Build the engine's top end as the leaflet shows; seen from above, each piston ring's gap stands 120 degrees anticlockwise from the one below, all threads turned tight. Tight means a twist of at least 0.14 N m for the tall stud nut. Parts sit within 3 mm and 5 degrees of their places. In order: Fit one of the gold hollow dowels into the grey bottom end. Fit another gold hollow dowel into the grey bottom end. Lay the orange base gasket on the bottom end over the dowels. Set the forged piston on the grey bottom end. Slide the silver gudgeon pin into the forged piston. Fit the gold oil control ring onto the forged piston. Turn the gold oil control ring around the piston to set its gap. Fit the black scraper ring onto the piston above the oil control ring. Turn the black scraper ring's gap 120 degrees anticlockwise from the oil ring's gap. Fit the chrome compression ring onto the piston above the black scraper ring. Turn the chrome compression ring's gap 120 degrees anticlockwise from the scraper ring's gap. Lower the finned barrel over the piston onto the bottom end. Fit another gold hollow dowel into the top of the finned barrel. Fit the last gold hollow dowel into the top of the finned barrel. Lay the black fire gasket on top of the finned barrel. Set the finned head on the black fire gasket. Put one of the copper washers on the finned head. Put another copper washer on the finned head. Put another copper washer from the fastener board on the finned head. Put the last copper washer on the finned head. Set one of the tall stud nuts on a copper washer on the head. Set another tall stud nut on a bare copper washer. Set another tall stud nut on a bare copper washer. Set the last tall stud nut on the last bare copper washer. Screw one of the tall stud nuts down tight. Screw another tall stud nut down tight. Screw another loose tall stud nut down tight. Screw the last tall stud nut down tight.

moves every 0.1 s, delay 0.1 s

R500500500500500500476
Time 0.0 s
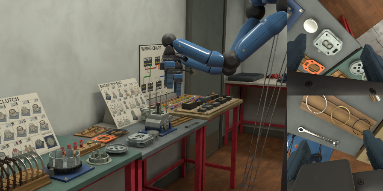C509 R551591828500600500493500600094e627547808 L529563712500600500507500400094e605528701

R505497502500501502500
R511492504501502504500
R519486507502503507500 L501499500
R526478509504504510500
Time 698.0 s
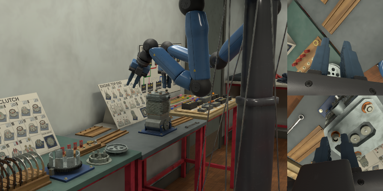C509 R531574778500600500409500459021e597530737 L480561709457585530590542509022e561553653

R499504500501502500500
R500508500501503501500
R500509500
R500508501500501500479
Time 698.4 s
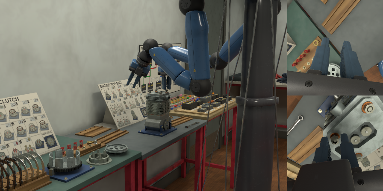C509 R530576778500600500408500461021e597531736 L480561709457585530590542509022e561553653

R500505500
hold
hold
hold
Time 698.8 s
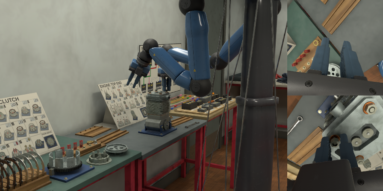C509 R530578779500600500408500462013e597531736 L480561709457585530590542509022e561553653

hold
R500499500500504500500
R500499500500524500500
R500499500500546500500
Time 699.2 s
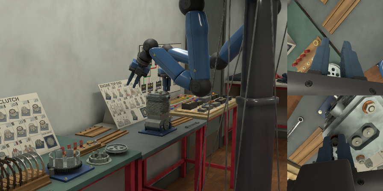C509 R530578779500600500405500469012e597531736 L480561709457585530590542509022e561553653

R500499500500555501500
R500499500500556501500
R500499500500556500500
R499499500500556500500
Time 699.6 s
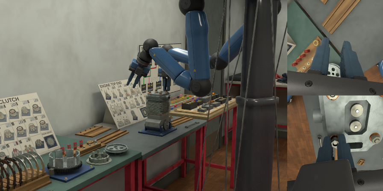C509 R531578779500600500413500549012e598531736 L480561709457585530590542509022e561553653

R499499500500556500500
R499499500500556501500
R499499500500557501500
R499499500500557500500
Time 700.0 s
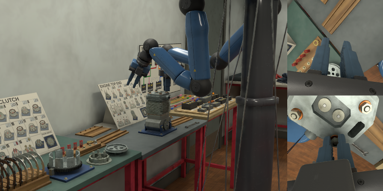C509 R531578779500600500481500598012e597531736 L481561709457585530590542509022e561553653

R499499500500556500500
R499499500500556501500
R499499500500556501500
R499499500500556501500
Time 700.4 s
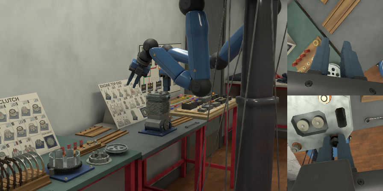C509 R531578779500600500554500584012e597531736 L481561709457585530590542509022e561553653

R499499501500557501500
R499499501500557500500
R499499501500556500500
R499499501501556501500
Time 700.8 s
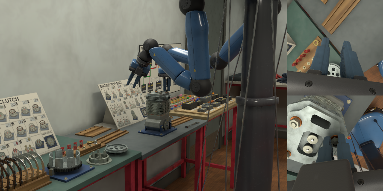C509 R530578778500600500599500513012e597531737 L480561709457585530590542509022e561553653

R500499501501557501500
R500499501500557500500
R500499501500556500500
R500499501501556501500
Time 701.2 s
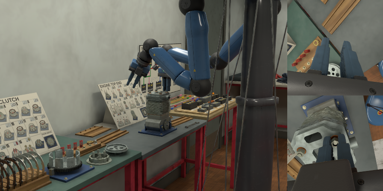C509 R530578779500600500567500425012e597531736 L480561709457585530590542509022e561553653

R500499500501556501500
R500499500500553500500
R500499500500533500500
hold
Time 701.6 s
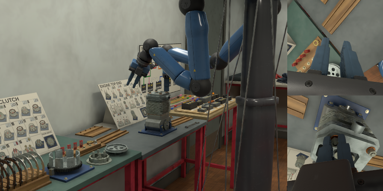C509 R530578779500600500500500400012e597531736 L480561709457585530590542509022e561553653

hold
R500498500500500500500
R500498500500500500510
R500498500500500500509
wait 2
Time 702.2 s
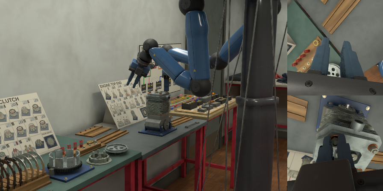C509 R530578779500600500490500401012e597531736 L480561709457585530590542509022e561553653

hold
hold
R501501500500496500500
R501501500500476500500
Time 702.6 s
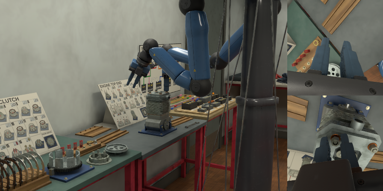C509 R530578779500600500490500401021e597531736 L480561709457585530590542509022e561553653

R500501500500454500500
R500501499500445500500
R500500499500444500500
R500499500500443500500
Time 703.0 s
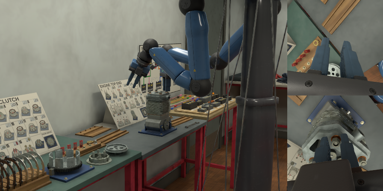C509 R530578779500600500546500411021e597531736 L480561709457585530590542509022e561553653

R500499500500443500500
R500500500500443500500
R500500500500443499500
R500500500501444499500
